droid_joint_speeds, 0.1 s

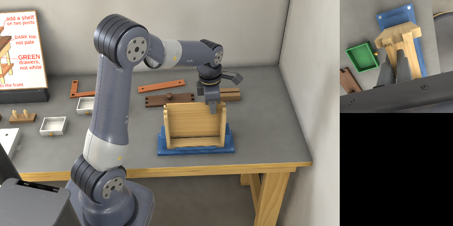R joints 31 28 89 -4 59 -133, 435 -236 159, 2 -8 -100, -97 -25 0, 5. Torso joints 476. Base. Camera -421 -369 984, 68 23 -69, 25 -97 -6

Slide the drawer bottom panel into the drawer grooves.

[0.00, 0.03, 0.03, 0.00, -0.05, 0.00, 1.00, 0.000, 0.000, 0.000, 0.00]
